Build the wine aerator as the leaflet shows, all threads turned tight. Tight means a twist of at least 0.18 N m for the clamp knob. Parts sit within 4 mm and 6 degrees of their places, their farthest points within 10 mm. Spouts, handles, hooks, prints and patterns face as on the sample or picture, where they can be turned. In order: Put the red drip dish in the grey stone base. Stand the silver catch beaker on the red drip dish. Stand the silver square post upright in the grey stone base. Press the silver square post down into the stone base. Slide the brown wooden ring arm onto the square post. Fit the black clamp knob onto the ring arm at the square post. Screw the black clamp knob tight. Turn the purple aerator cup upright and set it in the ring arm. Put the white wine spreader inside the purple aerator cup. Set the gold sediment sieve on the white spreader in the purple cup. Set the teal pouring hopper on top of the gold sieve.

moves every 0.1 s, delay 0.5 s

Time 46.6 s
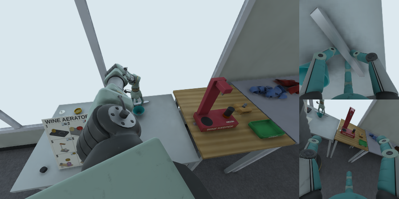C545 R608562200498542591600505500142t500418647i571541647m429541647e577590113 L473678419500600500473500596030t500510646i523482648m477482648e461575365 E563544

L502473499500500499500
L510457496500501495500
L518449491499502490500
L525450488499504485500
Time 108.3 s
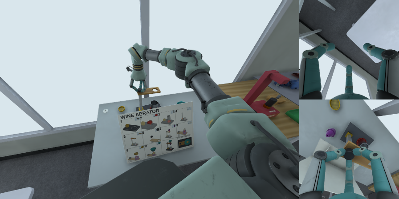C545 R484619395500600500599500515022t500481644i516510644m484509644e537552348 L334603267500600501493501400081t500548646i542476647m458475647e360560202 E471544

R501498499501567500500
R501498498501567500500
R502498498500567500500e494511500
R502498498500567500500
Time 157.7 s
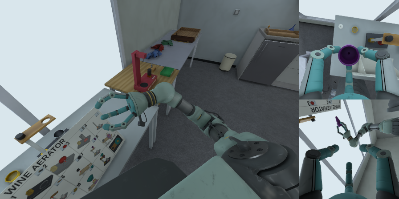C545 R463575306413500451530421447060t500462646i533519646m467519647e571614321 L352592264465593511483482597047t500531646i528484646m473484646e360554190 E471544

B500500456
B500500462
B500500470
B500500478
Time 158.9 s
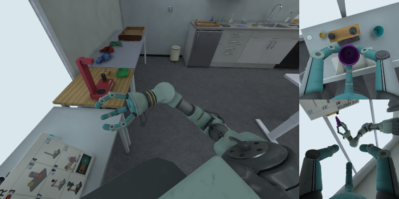C545 R463575306413500451530421447060t500462646i533519646m467519647e572614322 L352592264465593511483482597047t500532646i528485646m473485646e360554191 E471544

E600496
E627495
E647494
E659494
E661493
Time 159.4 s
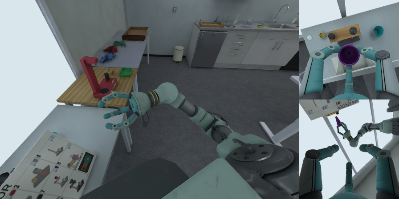C545 R470575309409500459526421445060t500462646i533519646m467519647e579614315 L356592277466593514491482598047t500532646i528485646m473485646e358554202 E475544

E654494
E639494
E615496
Li482512492m517512492 E584497
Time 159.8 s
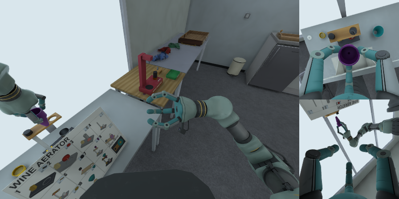C543 R515575313401500511494421439060t500462646i533519646m467519647e613614262 L401592343478593529542482589047t500532646i528485646m473485646e365554278 E506542

E550498
hold
hold
hold
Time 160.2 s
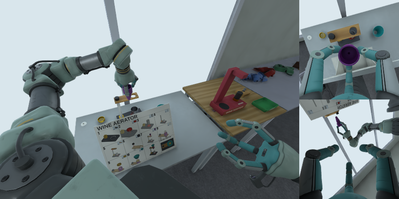C542 R564576286427500568458421455060t500462646i533519646m467519647e611615187 L490593379500593537587482546047t500532646i528485646m473485646e423555349 E543541

hold
hold
hold
L503501506500502500500
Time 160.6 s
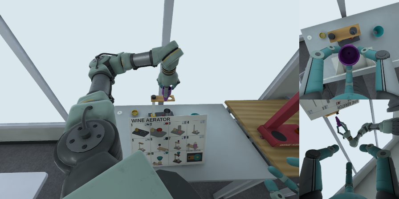C541 R575576270444500583449421466060t500462646i533519646m467519647e599615162 L525593377508593536595482525047t500532646i528484646m473485646e452555363 E556540

L507503514500504500500
L512507524499508500500
L514508530499512500500
L515510533498514500500
L515511533499515500500
L513514528499512500500
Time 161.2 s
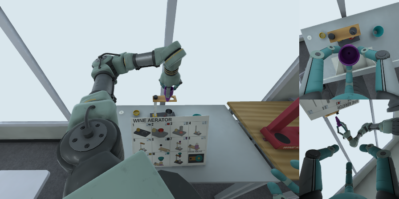C541 R575576269445500583449421466060t500462646i533519646m467519647e599615162 L527594379509593536596482522047t500532646i528484646m473485646e453555363 E556540

L510517521500509500500i483513493
L506517512
L503515505
L500508500
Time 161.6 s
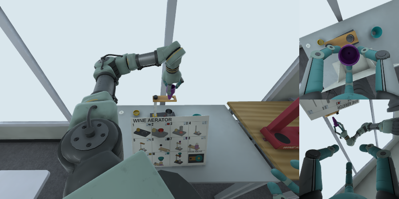C541 R575576269445500583449421466060t500462646i533519646m467519647e599615162 L532597389513594532598483510047t500532646i528484646m473485646e456557364 E556540

hold
hold
L500498498
hold
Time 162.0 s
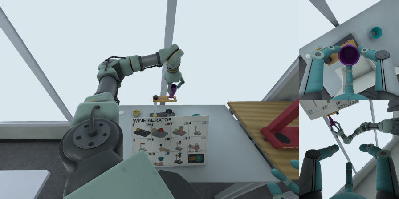C541 R575576269445500583449421466060t500462646i533519646m467519647e599615162 L535604396516594530599483500047t500532646i528485646m473485646e458560364 E556540

hold
hold
hold
L500497498
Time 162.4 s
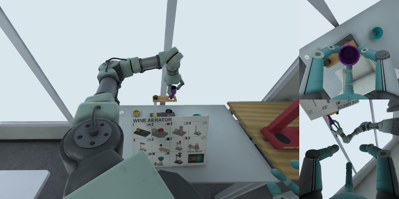C541 R575576269445500583449421466060t500462646i533519646m467519647e599615162 L535605397516594530599483500047t500532646i528485646m473485646e457560364 E556540

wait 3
L500500502
L500503505
L499509505
L499515502
L499519499
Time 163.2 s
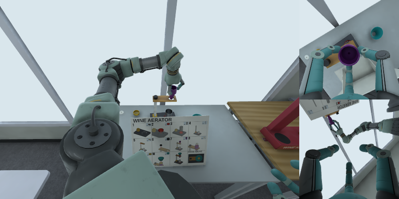C541 R575576269445500583449421466060t500462646i533519646m467519647e599615162 L535605397516594530599483500047t500532646i528485646m473485646e458560364 E556540

L499520498
L500519498
L500516498500501500500
L500510498
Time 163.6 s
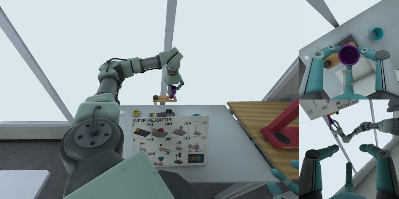C541 R575576269445500583449421466060t500462646i533519646m467519647e599615162 L535608398516594530599483500047t500532646i528485646m473485646e458562364 E556540

hold
Li484514493m518511492
hold
hold
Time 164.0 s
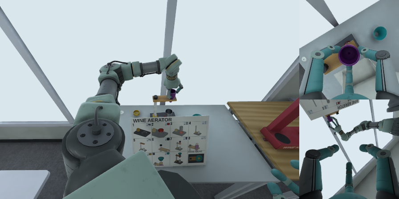C541 R575576269445500583449421466060t500462646i533519646m467519647e599615162 L535616398516594530599483500047t500532646i528485646m473485646e457564363 E556540

Lt500492498i491507497m509506497
L500499499t500499500i499500500m500501500
Lt500501500i501499500m498499500
L500498499t500502500i502499500m498499500
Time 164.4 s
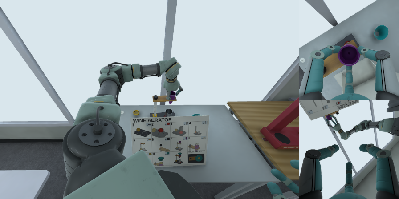C541 R575576269445500583449421466060t500462646i533519646m467519647e599615162 L535618398516594530599483499047t500532646i528485646m473485646e457565363 E556540

L499497499t500503500i503498500m497499500
L499494499t500508500i506496500m492496500
L499486499t500508500i507495500m492495500
L498476498t500506500
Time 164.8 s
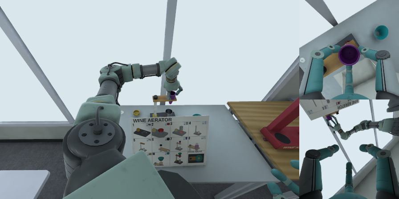C541 R575576269445500583449421466060t500462646i533519646m467519647e599615162 L536618398516594530599483499052t500534647i530484647m471484647e457565363 E556540

L491463500499499500500
L480457502i501499500
L464467507498497500500
L450484510496496501500
L442502512494494501500
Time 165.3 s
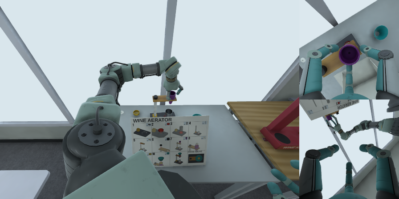C541 R575576269445500583449421466060t500462646i533519646m467519647e599615162 L535615399516594530599483499066t500542647i536480647m465480647e457563363 E556540

L440512512493493501500
L441519512493492501500
L443521512493491502500
L444523512493491502500
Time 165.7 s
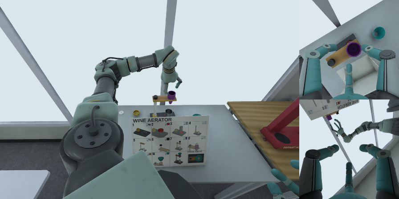C541 R575576269445499583449421466060t500462646i533519646m467519647e599615162 L527603400516595529599483501070t500543647i538478647m463479647e449558362 E556540

L444524511493491502500
L444524511493492502500
L444524512494492502500
L444524512494492503500
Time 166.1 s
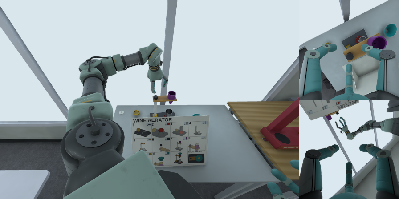C541 R575576269445500583449421466060t500462646i533519646m467519647e599615162 L506608405513597522598485511070t500543647i538478647m463479647e436557357 E556540

L443524512494491503500
L443523511494491503500
L444523511494492503500
L445523511494493503500
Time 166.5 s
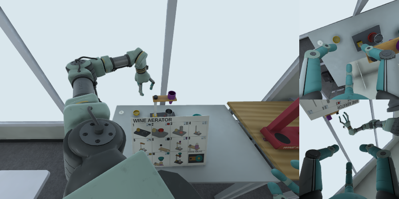C541 R576576269445500583449421466060t500462646i533519646m467519647e599615162 L486617409508599514597489523070t500543647i538478647m463479647e428555353 E556540

L446523511495494503500
L451521509497495502500
L458517508498496501500
L468512506
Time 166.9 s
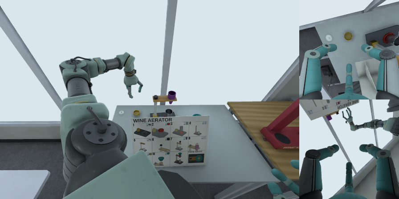C541 R576576269445500583449421466060t500462646i533519646m467519647e599615162 L466626414504600506594494534070t500543647i538478647m463479647e425555352 E556540

L477508504
L487504501
L494501499
hold
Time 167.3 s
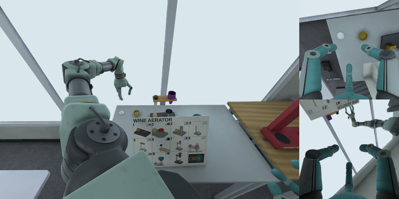C541 R576576269445500583449421466060t500462646i533519646m467519647e599615162 L447635418501600500591499541070t500543647i538478647m463479647e427557352 E556540

hold
hold
R499501498 L500500499
R499507498e501508502 L500506499e502510501
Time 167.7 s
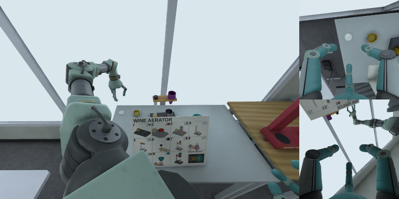C541 R576576269445500583449421466060t500462646i533519646m467519647e599615162 L439638420501600500591500542070t500543647i538478647m463479647e428558353 E556540

R500516498e501517502 L500515499e502519501
R500525499e500526502 L500524498e502527501
R500530499e499529501 L500530498e503530502
R500528499e499528501 L500528498e503529501
R500526498e500526501 L500525499e502528501
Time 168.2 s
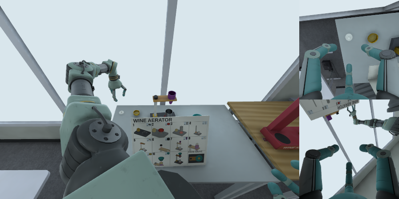C541 R576576269445500583449421466060t500462646i533519646m467519647e599615161 L439639420500600500591500542070t500543647i538478647m463479647e428558353 E556540

R499524498e500526501 L500523499e502527501
R499523498e501525501 L499523498e502526501
R499520498e502523503 L500520498e501525500
R500513498e504518504 L500512498e499520500
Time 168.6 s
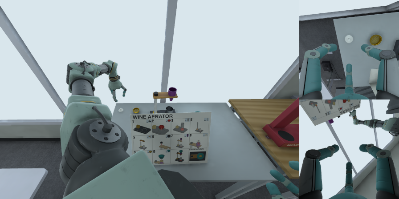C541 R576578269445500583449421466060t500462646i533519646m467519647e598616161 L439640420500600500591500542070t500543647i538478647m463479647e429559353 E556540

hold
hold
hold
hold
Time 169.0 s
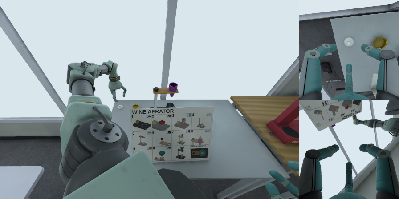C541 R576578269445500583449421466060t500462646i533519646m467519647e598616161 L439640420500600500591500542070t500543647i538478647m463479647e429559353 E556540

hold
hold
L499507498t500492500i493504500m507504500
L499516497t500488500i490506500m510506500
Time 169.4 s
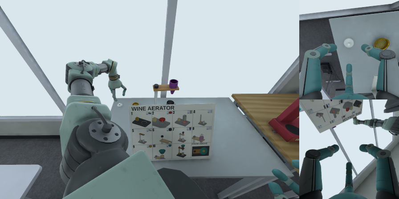C541 R576576269445500583449421466060t500462646i533519646m467519647e599615162 L439638420500600500591500542070t500543647i538478647m463479647e428558353 E556540

L499524497501500501500t500488500i490506500m510506500
L499526498t500488500i489506500m511506500
L499523498t500498500i495502500m504502500
L499517498t500495498i494504498m506504498
L500509498t500496500i497502500m503502500
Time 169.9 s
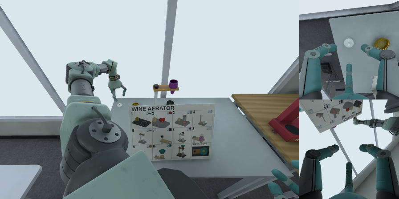C541 R576576269445500583449421466060t500462646i533519646m467519647e599615162 L439640420500600500591500542063t500539647i535480647m466480647e428559353 E556540

Lt500497499i496502499m504502499
Lt500493497i490505496m510506496
Lt500499500i499501500m501501500
Lt500495499i494504498m506503498
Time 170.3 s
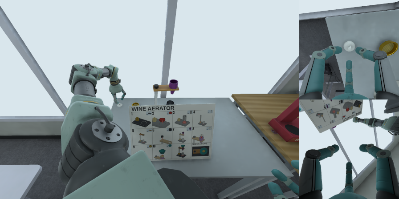C541 R576576269445500583449421466060t500462646i533519646m467519647e599615162 L439649419500600500591500542040t500528647i524486647m476486647e431562355 E556540

L500499499t500501502i502499502m499499502
L500502499t500499502i499500502m501500502
L500506499t500499502i500500502m500500502
L500509499499499500500t500496501i498501501m502502501
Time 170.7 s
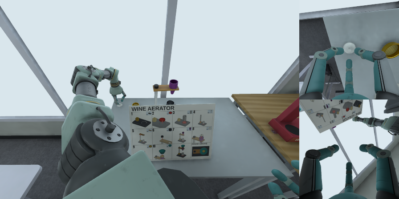C541 R576576269445500583449421466060t500462646i533519646m467519647e599615162 L439651419500600500591500542023t500521644i517490644m484491644e431563355 E556540

L500510499t500495500i496502500m504502500
L500509498t500494500i496502500m504502500
L500506498t500494500i496503500m504502500
L499503498t500494500i496503500m504503500
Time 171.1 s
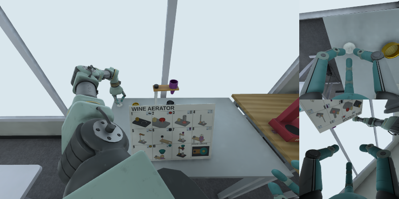C541 R576576269445500583449421466060t500462646i533519646m467519647e599615162 L439651419500600500591500542024t500521647i517490646m483490646e432563355 E556540

L499500499t500494500i496503500m504503500
Li495502500m505503500
Lt500496498i496502498m504502498
Lt500493496i492505495m509505495
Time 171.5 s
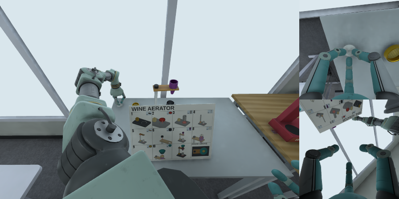C541 R576576269445500583449421466060t500462646i533519646m467519647e599615162 L439655419500600499590501543014t500515647i513492647m487492647e434566356 E556540

Lt500491494i489507492m512507492
hold
hold
Li489506494m510506494
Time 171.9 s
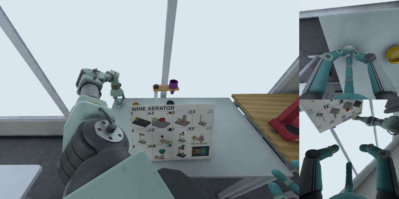C541 R576576269445500583449421466060t500462646i533519646m467519647e599615162 L439656420500600499590501543007t500510648i511494648m490494648e435567356 E556540

hold
hold
L500486498
L501472498
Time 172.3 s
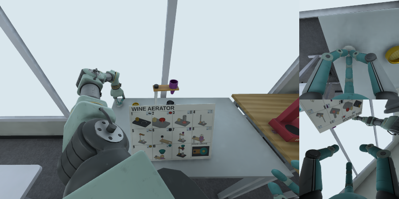C541 R576576269445500583449421466060t500462646i533519646m467519647e599615162 L439656419500600499590501543006t500510646i511494646m491495646e435567356 E556540

L508456496500501499500
L517447494500502499500
L528444492500503500500
L537445491500504500500
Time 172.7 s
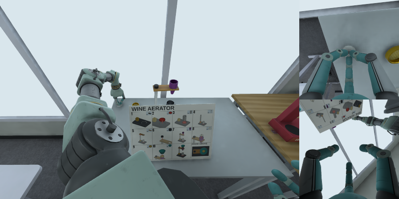C541 R576576269445500583449421466060t500462646i533519646m467519647e599615162 L439655419500600499590501543006t500510646i510494646m490494647e434566356 E556540

R500499499 L544449490500505500500
L547452489500506500500
L549455488500507500500
L550457488500507500500
